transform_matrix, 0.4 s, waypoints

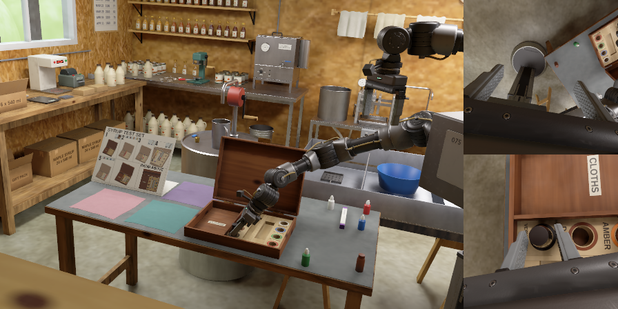R 646 -575 54, 48 -31 -82, -54 -84 0, 42. L 452 -70 653, 0 0 -100, 0 -100 0, 110. Base. Camera 1311 874 924, -38 -87 -32, -92 38 6
right matrix: 0.690 -0.539 0.483 0.646 -0.444 -0.842 -0.305 -0.575 0.572 -0.004 -0.820 0.054; gripper: 0.042
left matrix: 1.000 -0.002 -0.002 0.452 -0.002 -1.000 0.004 -0.070 -0.002 -0.004 -1.000 0.653; gripper: 0.110
base: 0.000 0.000 0.000

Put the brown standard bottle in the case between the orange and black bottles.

right matrix: 0.693 -0.531 0.487 0.642 -0.438 -0.847 -0.301 -0.572 0.573 -0.004 -0.820 0.092
